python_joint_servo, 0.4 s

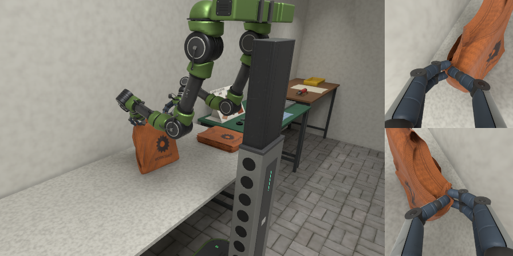R joints 2 11 97 41 -112 22, 595 -112 1098, 55 42 -72, 81 -47 35, 0, tips 0 -6 140, 12 6 144, -12 7 144. L joints 4 12 96 41 -113 19, 597 126 1098, 54 -43 -72, -82 -45 -35, 0, tips 0 6 144, 12 -5 146, -12 -8 144. Torso joints 830. Base. Camera -567 1146 1670, 56 -75 -36, -79 -61 3
right.servo_j([0.039, 0.198, 1.699, 0.723, -1.947, 0.379])
right.gripper.move(0.000)
right.move_thumb(0.000, -0.006, 0.140)
right.move_index(0.012, 0.006, 0.144)
right.move_middle(-0.012, 0.007, 0.144)
left.servo_j([0.072, 0.211, 1.681, 0.721, -1.977, 0.328])
left.gripper.move(0.000)
left.move_thumb(0.000, 0.006, 0.144)
left.move_index(0.012, -0.005, 0.146)
left.move_middle(-0.012, -0.008, 0.144)
torso.move(0.830)
base.move(0.000, 0.000, 0.000)

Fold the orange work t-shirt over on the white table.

right.servo_j([-0.017, 0.148, 1.859, 0.537, -1.925, 0.246])
right.move_thumb(0.000, 0.015, 0.128)
right.move_index(0.012, -0.012, 0.134)
right.move_middle(-0.012, -0.012, 0.134)
left.servo_j([0.022, 0.162, 1.840, 0.544, -1.947, 0.186])
left.move_thumb(0.000, -0.023, 0.124)
left.move_index(0.012, 0.021, 0.131)
left.move_middle(-0.012, 0.013, 0.133)
